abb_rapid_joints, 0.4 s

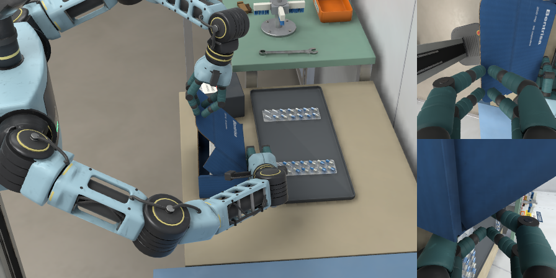R joints 61 29 -79 62 139 -48 -87, 579 -10 861, 10 90 -42, 5 42 91, 0, tips 19 -5 131, 19 8 131, -19 6 131, -19 -7 131. L joints 112 9 -108 71 -52 96 46, 452 23 1024, -30 5 -95, 94 -18 -30, 2, tips 19 9 131, 19 -9 131, -19 -10 131, -19 9 131. Torso joints 670. Base. Camera 227 -1233 1961, 15 76 -63, 98 -21 -3
T_ROB_R: MoveAbsJ [61.4,29.2,-79.1,62.3,138.6,-47.9,-87.5], vmax, fine, tool0;
T_ROB_R: g_MoveTo 0.0;
T_ROB_R: Set_thumb [18.7,-4.8,130.5];
T_ROB_R: Set_index [18.6,7.6,130.8];
T_ROB_R: Set_middle [-18.6,6.1,130.8];
T_ROB_R: Set_ring [-18.6,-6.7,130.5];
T_ROB_L: MoveAbsJ [112.1,9.2,-108.1,71.0,-51.7,96.3,46.1], vmax, fine, tool0;
T_ROB_L: g_MoveTo 2.0;
T_ROB_L: Set_thumb [18.6,9.3,131.3];
T_ROB_L: Set_index [18.6,-8.9,131.0];
T_ROB_L: Set_middle [-18.6,-9.6,131.0];
T_ROB_L: Set_ring [-18.6,9.0,131.1];
Set_torso [669.6];
Set_base [0.0,0.0,0.0];

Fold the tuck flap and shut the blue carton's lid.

T_ROB_R: MoveAbsJ [61.4,29.2,-79.0,62.2,138.6,-47.9,-87.5], vmax, fine, tool0;
T_ROB_R: Set_thumb [18.7,-2.7,129.7];
T_ROB_R: Set_index [18.6,3.6,128.8];
T_ROB_R: Set_middle [-18.6,2.4,128.9];
T_ROB_R: Set_ring [-18.6,-2.7,128.6];
T_ROB_L: MoveAbsJ [113.5,12.0,-108.3,77.9,-53.4,92.4,48.7], vmax, fine, tool0;
T_ROB_L: g_MoveTo 0.3;
T_ROB_L: Set_thumb [18.6,-0.4,127.5];
T_ROB_L: Set_index [18.6,3.6,126.2];
T_ROB_L: Set_middle [-18.6,3.5,126.0];
T_ROB_L: Set_ring [-18.6,-4.0,126.1];
Set_base [0.2,0.0,0.0];
